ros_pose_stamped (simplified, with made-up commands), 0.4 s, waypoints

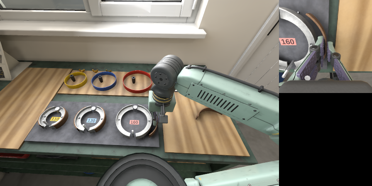R 490 -60 47, 0 0 -100, 0 -100 0, 6. Base. Camera 235 3 492, 67 3 -74, 4 -100 0
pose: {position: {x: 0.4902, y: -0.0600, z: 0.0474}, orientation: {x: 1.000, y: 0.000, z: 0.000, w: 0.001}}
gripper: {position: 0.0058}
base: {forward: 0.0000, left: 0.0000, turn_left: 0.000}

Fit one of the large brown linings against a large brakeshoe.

pose: {position: {x: 0.4896, y: -0.0600, z: 0.0470}, orientation: {x: 1.000, y: 0.000, z: 0.000, w: 0.001}}
gripper: {position: 0.0212}
base: {forward: 0.0002, left: -0.0005, turn_left: 0.000}
